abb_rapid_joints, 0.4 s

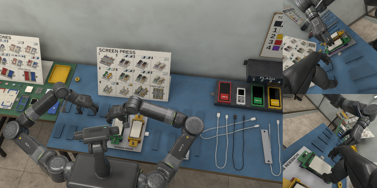R joints 98 26 -77 110 94 -64 -8, 403 52 96, 9 2 -100, -2 100 2, 57, tips 15 10 124, 23 82 125, 6 82 125, -10 40 63, -21 39 56. L joints 87 65 -63 109 113 -77 -35, 432 222 101, 0 0 -100, -18 98 0, 60, tips 15 -9 125, 24 -84 125, 7 -84 125, -9 -40 66, -21 -39 59. Torso joints 199. Base. Camera -438 -334 1635, 55 15 -82, 19 -98 -6
T_ROB_R: MoveAbsJ [97.8,26.1,-77.1,110.3,94.2,-63.7,-8.2], vmax, fine, tool0;
T_ROB_R: g_MoveTo 56.8;
T_ROB_R: Set_thumb [15.3,10.4,124.4];
T_ROB_R: Set_index [23.5,82.1,125.1];
T_ROB_R: Set_middle [6.5,82.4,125.3];
T_ROB_R: Set_ring [-9.5,40.3,62.7];
T_ROB_R: Set_little [-21.1,39.3,56.3];
T_ROB_L: MoveAbsJ [87.5,64.5,-62.7,109.4,112.6,-77.5,-34.6], vmax, fine, tool0;
T_ROB_L: g_MoveTo 59.7;
T_ROB_L: Set_thumb [15.5,-9.3,124.6];
T_ROB_L: Set_index [23.8,-84.1,125.4];
T_ROB_L: Set_middle [6.8,-84.1,125.3];
T_ROB_L: Set_ring [-9.5,-40.0,65.7];
T_ROB_L: Set_little [-21.5,-39.1,59.5];
Set_torso [199.0];
Set_base [0.0,0.0,0.0];

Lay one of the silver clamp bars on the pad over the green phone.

T_ROB_R: MoveAbsJ [98.2,26.0,-76.7,110.2,94.7,-64.1,-8.0], vmax, fine, tool0;
T_ROB_R: g_MoveTo 57.8;
T_ROB_R: Set_thumb [15.4,10.5,124.4];
T_ROB_R: Set_index [23.5,84.1,125.1];
T_ROB_R: Set_middle [6.5,82.6,125.3];
T_ROB_R: Set_ring [-9.5,40.2,65.2];
T_ROB_R: Set_little [-21.1,39.3,58.6];
T_ROB_L: g_MoveTo 59.8;
T_ROB_L: Set_thumb [15.4,-9.5,124.6];
T_ROB_L: Set_index [23.8,-84.3,125.4];
T_ROB_L: Set_middle [6.8,-84.3,125.3];
T_ROB_L: Set_ring [-9.5,-40.0,65.8];
T_ROB_L: Set_little [-21.3,-39.2,59.6];
